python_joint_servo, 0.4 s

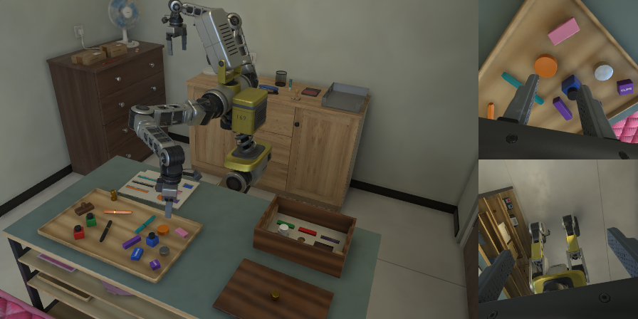R joints 156 15 -126 72 -29 103 -137, 390 -103 1246, 0 0 -100, 0 -100 0, 110. L joints 118 65 68 84 84 91 59, -81 667 952, 10 6 -99, -51 86 0, 46. Torso joints 357. Base. Camera -704 1466 1747, 36 -78 -51, -90 -44 4
right.servo_j([2.716, 0.263, -2.194, 1.251, -0.508, 1.803, -2.392])
right.gripper.move(0.110)
left.servo_j([2.056, 1.139, 1.188, 1.475, 1.474, 1.588, 1.025])
left.gripper.move(0.046)
torso.move(0.357)
base.move(0.000, 0.000, 0.000)

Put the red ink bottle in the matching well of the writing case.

left.servo_j([2.035, 1.005, 1.326, 1.364, 1.494, 1.504, 1.409])
